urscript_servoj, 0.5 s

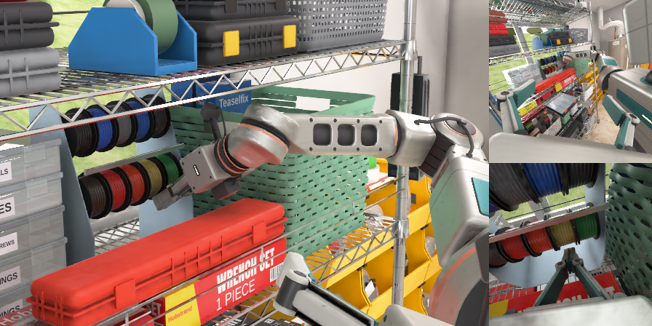R joints 35 116 -18 118 -142 89 46, 457 -714 121, 54 -64 -54, -77 -64 0, 0. L joints 64 25 -5 124 -93 91 -48, 351 87 261, -8 -99 -7, -92 10 -38, 144. Torso joints 326. Camera 548 604 495, -17 -96 -23, -98 17 0
servoj([0.6048, 2.0265, -0.3133, 2.0574, -2.4740, 1.5511, 0.8088]) # right
rq_move(255) # right
servoj([1.1172, 0.4369, -0.0927, 2.1555, -1.6238, 1.5828, -0.8337]) # left
rq_move(0) # left
set_torso([0.326])

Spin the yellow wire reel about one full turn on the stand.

servoj([0.4809, 2.1022, -0.1266, 2.2979, -2.6624, 1.6808, 1.0374]) # right
rq_move(94) # right
